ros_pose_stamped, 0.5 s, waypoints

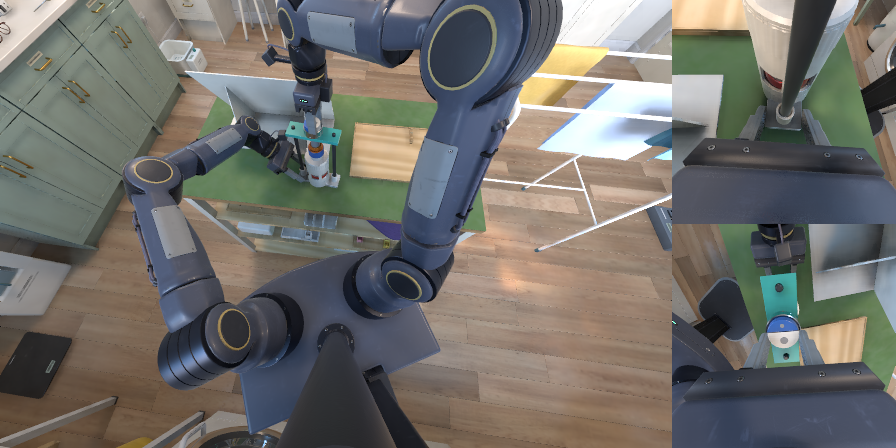R 487 -128 259, 0 0 -100, 84 -55 0, 42. L 524 -71 18, -39 -59 -70, -83 55 0, 51. Base. Camera 28 -20 698, 36 -13 -92, -34 -94 0
right_pose: {position: {x: 0.4875, y: -0.1278, z: 0.2592}, orientation: {x: 0.879, y: 0.476, z: 0.001, w: 0.000}}
right_gripper: {position: 0.0416}
left_pose: {position: {x: 0.5242, y: -0.0714, z: 0.0179}, orientation: {x: 0.437, y: -0.813, z: 0.180, w: 0.339}}
left_gripper: {position: 0.0511}
base: {forward: 0.0000, left: 0.0000, turn_left: 0.000}

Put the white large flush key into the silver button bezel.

right_pose: {position: {x: 0.4876, y: -0.1277, z: 0.2583}, orientation: {x: 0.878, y: 0.479, z: 0.001, w: -0.001}}
right_gripper: {position: 0.0566}
left_pose: {position: {x: 0.5243, y: -0.0721, z: 0.0162}, orientation: {x: 0.437, y: -0.814, z: 0.181, w: 0.336}}
left_gripper: {position: 0.0721}
base: {forward: 0.0011, left: 0.0001, turn_left: 0.000}
